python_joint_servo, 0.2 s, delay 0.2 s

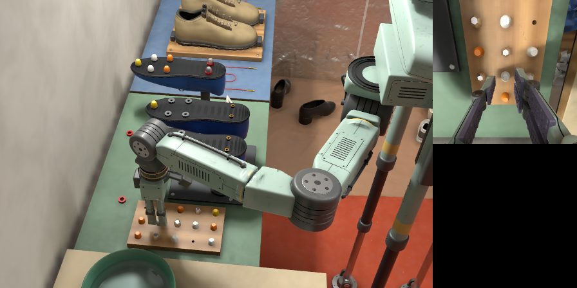R joints -73 96 89 98 -96 -90 -25, 705 214 819, 0 0 -100, -1 100 0, 30. Torso joints 600. Base. Camera 467 1027 1869, 9 -71 -70, -99 -12 0
arm.servo_j([-1.279, 1.678, 1.547, 1.709, -1.680, -1.579, -0.440])
arm.gripper.move(0.030)
torso.move(0.600)
base.move(0.000, 0.000, 0.000)

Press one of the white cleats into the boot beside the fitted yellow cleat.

arm.servo_j([-1.280, 1.651, 1.569, 1.714, -1.650, -1.560, -0.443])
